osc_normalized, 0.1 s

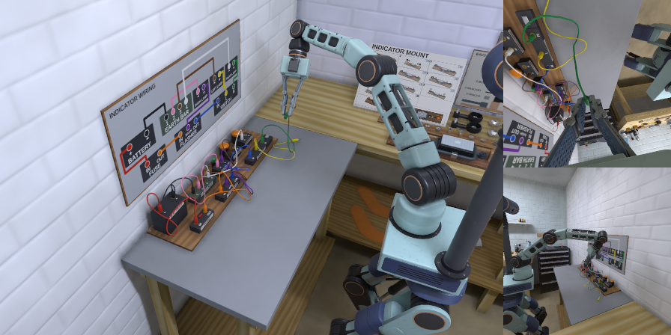R 522 -228 256, -6 61 -79, -100 -10 0, 11. Base. Camera 147 967 1009, 31 -71 -63, -92 -40 0

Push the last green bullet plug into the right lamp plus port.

[0.016, -0.006, -0.007, -0.031, -0.028, 0.042, 1.00, 0.000, 0.000, 0.000]
